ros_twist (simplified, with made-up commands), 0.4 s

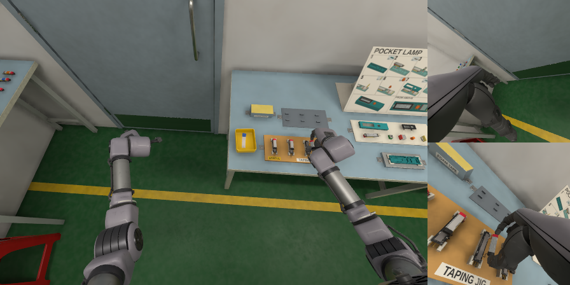R 420 -549 867, -5 -15 -99, 89 -46 2, 30, tips 15 15 124, 23 75 125, 5 44 66, -12 41 59, -28 39 53. L 663 219 833, 3 20 -98, -93 -34 -10, 96, tips 15 12 123, 26 -105 124, 5 -106 125, -16 -106 122, -40 -102 103. Base. Camera 218 -18 1644, 40 -12 -91, -29 -96 0

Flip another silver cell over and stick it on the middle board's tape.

right_twist: {linear: {x: 0.009, y: 0.022, z: -0.002}, angular: {x: -0.63, y: 0.25, z: -0.01}}
right_gripper: {position: 0.015}
right_thumb: {thumb_x: 0.003, thumb_y: 0.003, thumb_z: 0.001}
right_index: {index_x: -0.003, index_y: -0.001, index_z: 0.001}
right_middle: {middle_x: 0.000, middle_y: 0.000, middle_z: 0.000}
right_ring: {ring_x: 0.000, ring_y: 0.000, ring_z: 0.000}
right_little: {little_x: 0.000, little_y: 0.000, little_z: 0.000}
left_twist: {linear: {x: 0.000, y: 0.000, z: 0.000}, angular: {x: 0.00, y: 0.00, z: 0.00}}
left_gripper: {position: 0.096}
left_thumb: {thumb_x: 0.000, thumb_y: 0.000, thumb_z: 0.000}
left_index: {index_x: 0.000, index_y: 0.000, index_z: 0.000}
left_middle: {middle_x: 0.000, middle_y: 0.000, middle_z: 0.000}
left_ring: {ring_x: 0.000, ring_y: 0.000, ring_z: 0.000}
left_little: {little_x: 0.000, little_y: 0.000, little_z: 0.000}
cmd_vel: {linear: {x: 0.000, y: 0.000}, angular: {z: 0.000}}
